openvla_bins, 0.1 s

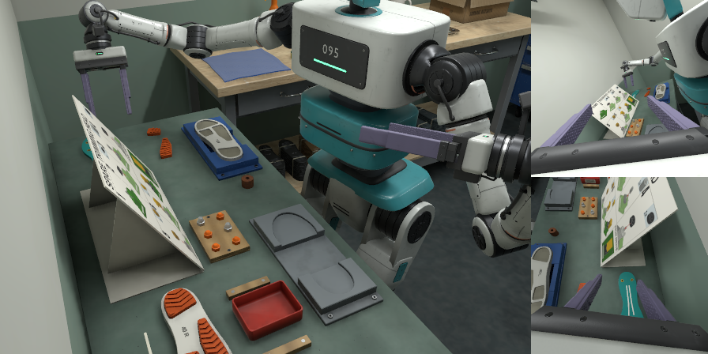R -412 -172 1243, 16 98 7, -96 17 -21, 80. L 192 -72 761, -84 -24 49, 53 -13 84, 128. Base. Camera 702, -1 -83 -55

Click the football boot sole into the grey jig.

116 139 142 138 115 125 160 128 128 128 128 128 128 255 128 128 128
